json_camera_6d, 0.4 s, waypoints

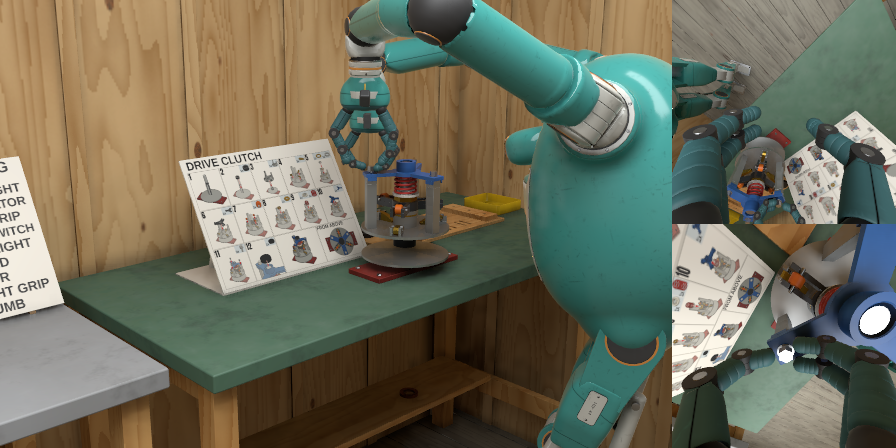R 75 -118 1860, 1 96 27, 98 4 -19, 17, tips 0 -18 129, 12 17 130, -12 17 131. L 52 -124 1549, 0 96 27, -100 -2 8, 50, tips 0 34 145, 12 -33 147, -12 -33 146. Base. Camera 604, -1 -96 -26
{"right": {"position": [0.075, -0.118, 1.860], "rotation": [0.193, -0.272, 0.943, 0.981, 0.040, -0.190], "gripper": 0.017, "thumb": [0.000, -0.018, 0.129], "index": [0.012, 0.017, 0.130], "middle": [-0.012, 0.017, 0.131]}, "left": {"position": [0.052, -0.124, 1.549], "rotation": [-0.086, 0.267, -0.960, -0.996, -0.023, 0.083], "gripper": 0.050, "thumb": [0.000, 0.034, 0.145], "index": [0.012, -0.033, 0.147], "middle": [-0.012, -0.033, 0.146]}, "base": [0.000, 0.000, 0.000]}

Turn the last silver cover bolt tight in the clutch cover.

{"right": {"position": [0.075, -0.118, 1.860], "rotation": [0.196, -0.272, 0.942, 0.980, 0.041, -0.193], "gripper": 0.000, "thumb": [0.000, -0.013, 0.129], "index": [0.012, 0.008, 0.130], "middle": [-0.012, 0.011, 0.130]}, "left": {"position": [0.053, -0.124, 1.550], "rotation": [-0.074, 0.269, -0.960, -0.997, -0.016, 0.073], "gripper": 0.050, "thumb": [0.000, 0.034, 0.145], "index": [0.012, -0.033, 0.147], "middle": [-0.012, -0.033, 0.146]}, "base": [0.000, 0.000, 0.001]}
